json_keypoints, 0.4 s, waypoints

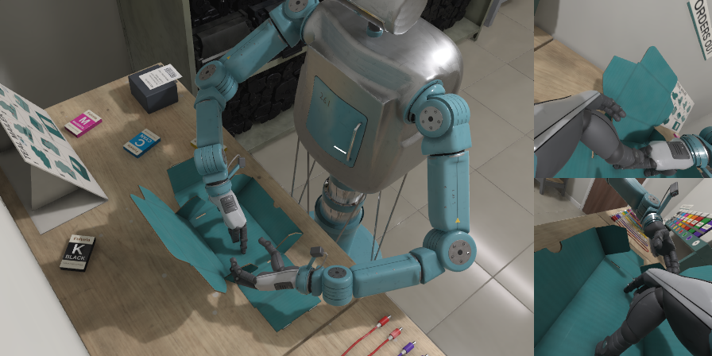R 480 38 14, 1 1 -100, 18 98 1, 68, tips 16 -11 122, 15 100 125, 6 43 74. L 517 149 105, -6 -99 -14, -97 2 25, 67, tips 15 -6 125, 21 -87 125, 5 -89 125. Base. Camera 919 648 1169, -42 -48 -77, -79 61 5
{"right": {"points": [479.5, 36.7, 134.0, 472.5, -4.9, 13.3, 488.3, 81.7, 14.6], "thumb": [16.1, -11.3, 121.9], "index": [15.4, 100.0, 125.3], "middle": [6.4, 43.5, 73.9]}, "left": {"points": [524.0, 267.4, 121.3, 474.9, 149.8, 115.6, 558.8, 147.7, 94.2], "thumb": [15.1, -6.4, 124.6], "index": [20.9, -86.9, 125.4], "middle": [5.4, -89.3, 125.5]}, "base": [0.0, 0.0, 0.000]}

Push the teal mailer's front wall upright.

{"right": {"points": [480.4, 33.4, 119.9, 473.3, -2.7, 0.0, 487.4, 69.1, -0.1], "thumb": [18.8, -8.3, 122.1], "index": [13.6, 89.2, 127.0], "middle": [6.5, 43.5, 74.1]}, "left": {"points": [489.5, 266.3, 111.3, 440.5, 148.9, 106.3, 522.4, 146.4, 84.2], "thumb": [15.2, -6.3, 124.6], "index": [20.9, -87.4, 124.6], "middle": [2.3, -85.2, 124.5]}, "base": [-0.1, 0.0, 0.000]}
